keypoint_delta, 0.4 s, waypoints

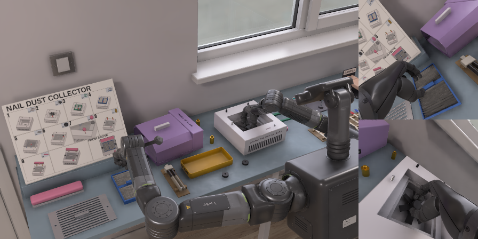R 291 1056 1459, -7 100 1, -43 -4 90, 26, tips 18 23 124, 24 62 124, 7 67 125, -10 43 56, -22 42 51. L -199 1014 1133, 0 100 0, 43 0 -90, 29, tips 15 -25 124, 23 -69 125, 6 -69 125, -10 -40 66, -21 -39 59. Base. Camera 1099, -1 57 82, 100 2 0

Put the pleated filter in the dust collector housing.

R500501500501500495497500503t500501500i500501500m500500500r500499501l500500501 L500511500499499500499499500t500500500i500500500m501500500r500500500l501500500 B500500500
